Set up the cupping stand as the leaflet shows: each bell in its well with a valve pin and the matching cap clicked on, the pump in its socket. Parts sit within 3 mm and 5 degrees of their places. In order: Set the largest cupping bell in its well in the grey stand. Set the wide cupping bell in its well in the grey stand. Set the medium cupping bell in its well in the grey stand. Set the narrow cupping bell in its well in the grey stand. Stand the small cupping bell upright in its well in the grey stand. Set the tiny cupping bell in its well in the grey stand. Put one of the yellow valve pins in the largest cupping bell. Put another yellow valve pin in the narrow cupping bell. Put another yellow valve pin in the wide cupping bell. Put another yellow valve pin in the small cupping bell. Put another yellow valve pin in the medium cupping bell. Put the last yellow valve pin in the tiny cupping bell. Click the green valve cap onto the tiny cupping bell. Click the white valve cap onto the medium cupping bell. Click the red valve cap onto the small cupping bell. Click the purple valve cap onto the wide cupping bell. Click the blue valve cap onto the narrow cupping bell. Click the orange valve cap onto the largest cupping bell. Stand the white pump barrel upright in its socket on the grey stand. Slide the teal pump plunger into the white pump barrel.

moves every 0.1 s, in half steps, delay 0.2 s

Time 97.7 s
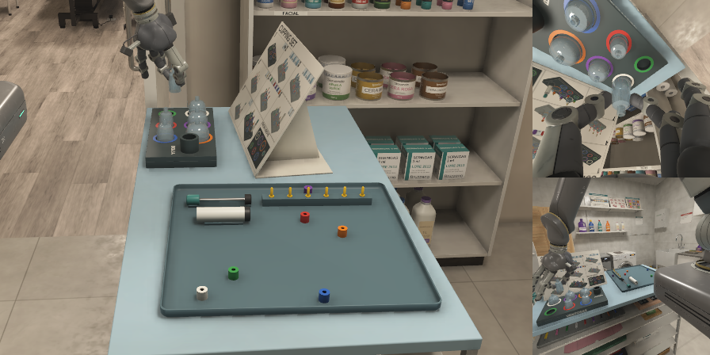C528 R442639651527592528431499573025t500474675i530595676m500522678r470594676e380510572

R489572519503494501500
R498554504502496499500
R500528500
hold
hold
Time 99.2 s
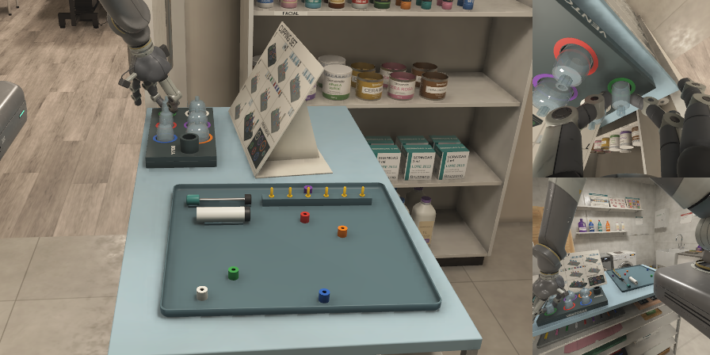C528 R436662661525592530427497568025t500474675i530595676m500522678r470594676e384524586

hold
R500500500498500501500t500508498m500487496
Rt500503500m500496499
R500498500t500499500m500501500
R500494500t500498500m500502500
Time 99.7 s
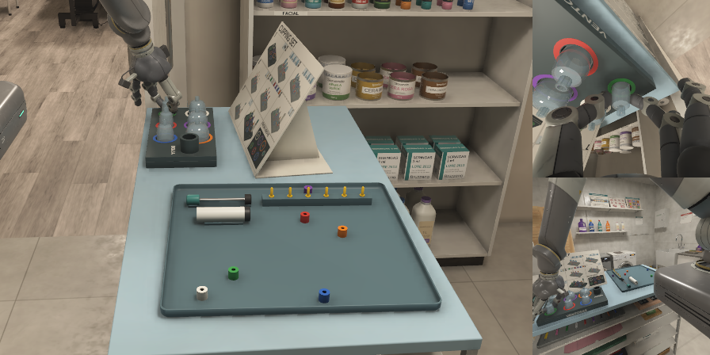C528 R436662661524592530427497568025t500474675i530595676m500523678r470594676e384524586

R500478500t500497500m500503500
R502456496t500496500m500504500
R514436477499502503500t500492500i500514492m500508500r500515492
R529430456497504507500t500494500i500519489r500520489
R545446433495504508500t500495500i500520488r500522486e525462443
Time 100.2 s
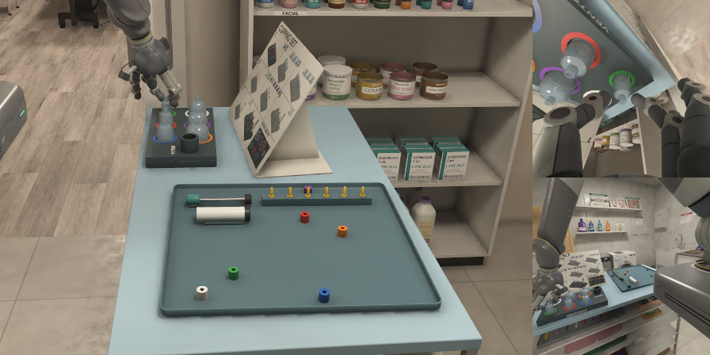C528 R437656660524592530427497568033t500470676i530595676m500527678r470594676e383521584

R556470417494504509500i500517488r500517488e535474447
R559490410494506509500i500512491m500501500r500512491
R563500410494506509500
R560508409494504509500i500504496r500503497
R560508409495504508500r500501499
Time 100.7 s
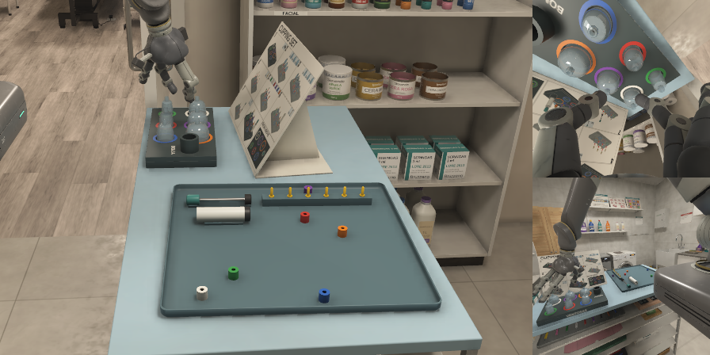C528 R450646640519595525430495572045t500465676i530622659m500533678r470623659e391512569

R559508407495506508500i500501499
R560508409495506508500i500505496
R560510409495504510500i500505496
R560510409494504509500i500503497e539508468
R560508409495504508500e534510471
